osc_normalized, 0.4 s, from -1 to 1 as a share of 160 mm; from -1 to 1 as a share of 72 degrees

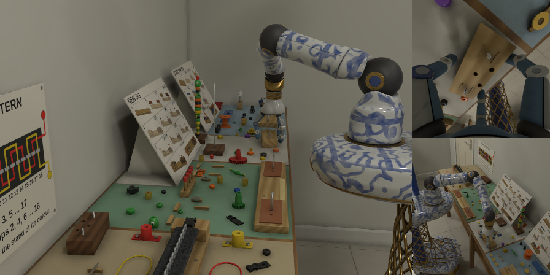R 344 -460 29, 0 0 -100, -100 -7 0, 97, tips 0 -56 146, 49 28 147, -49 28 147. Base. Camera 324 1245 503, 16 -95 -27, -99 -16 -1

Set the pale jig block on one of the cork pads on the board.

[0.000, 0.000, 0.000, 0.000, 0.000, 0.000, -0.12, 0.000, 0.070, 0.000, -0.061, -0.035, 0.002, 0.065, -0.034, 0.000, 0.000, 0.000, 0.000]
